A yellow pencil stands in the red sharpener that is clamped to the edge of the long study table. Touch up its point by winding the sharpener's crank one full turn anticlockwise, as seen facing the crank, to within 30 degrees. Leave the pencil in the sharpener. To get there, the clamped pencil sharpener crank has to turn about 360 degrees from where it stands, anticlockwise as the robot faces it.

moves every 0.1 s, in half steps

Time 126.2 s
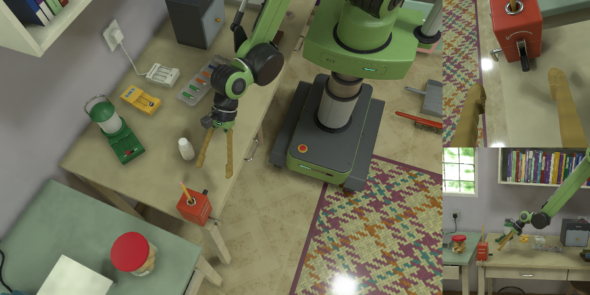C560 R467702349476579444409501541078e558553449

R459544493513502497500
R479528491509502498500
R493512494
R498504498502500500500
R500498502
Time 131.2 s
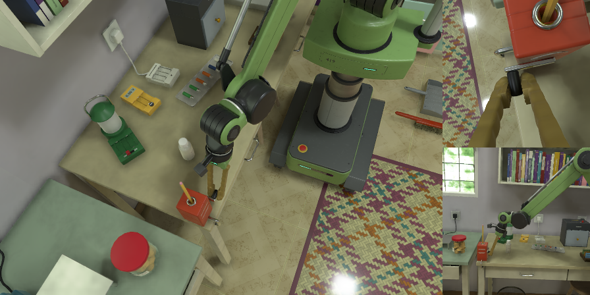C560 R469712334484594470409498542009e553562433

R483546511
R472540516
R465528519
R458516522
R456506523
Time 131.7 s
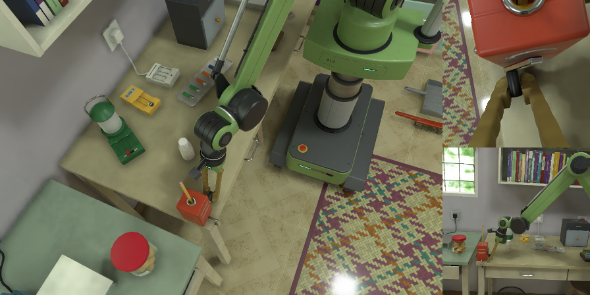C560 R463721337485594470409499541009e547567430

R463494521
R474484515
R481480512
hold
R490478508
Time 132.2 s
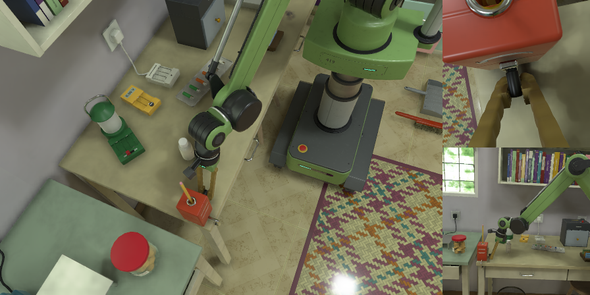C560 R460722339485595471409498541008e544569430

hold
R492478507497502495540
R494484507497502495540
R495486505499502496540
R500492502499500496540
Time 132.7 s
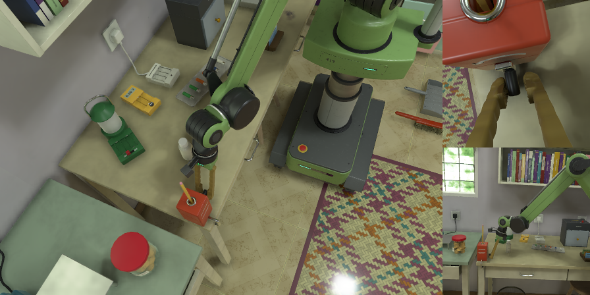C560 R459721339486595471409499541023e544568431

R502496502498500498540
R505486507498500500540
R506476510500500500540
R508460518500500500532
R511444525
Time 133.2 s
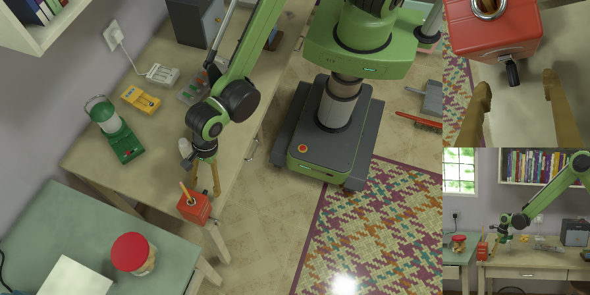C560 R460716341486595470409500541064e547565434

R516434532
R515438536
R512452531
R508470520
R504484509
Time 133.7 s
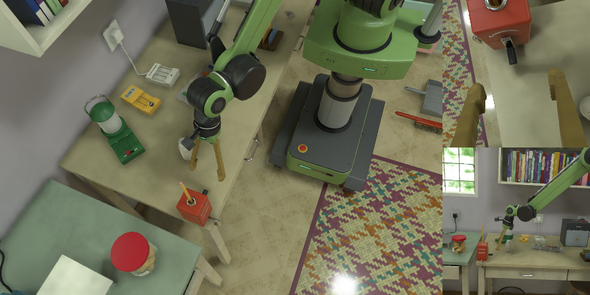C560 R464702349486595470409500541078e555556443

hold
R500498502
hold
hold
hold
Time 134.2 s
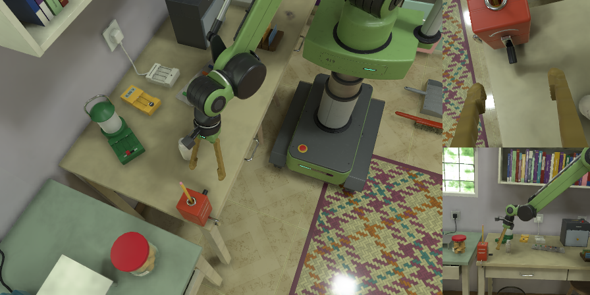C560 R464702349486595470409500541078e555556443

hold
hold
hold
hold
hold
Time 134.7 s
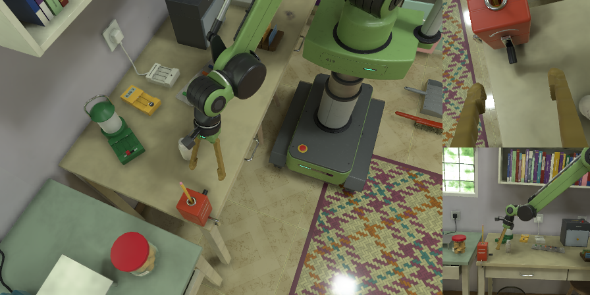C560 R464702349486595470409500541078e555556443

hold
hold
hold
hold
hold
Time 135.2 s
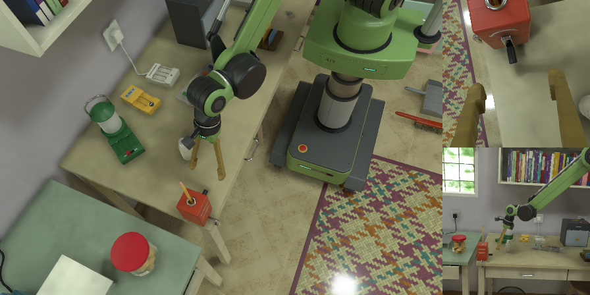C560 R464702349486595470409500541078e555556443

hold
hold
hold
hold
hold
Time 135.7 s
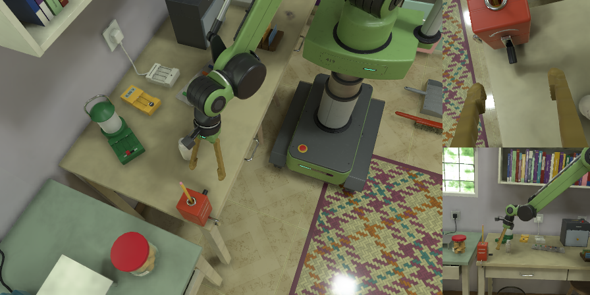C560 R464702349486595470409500541078e555556443

done
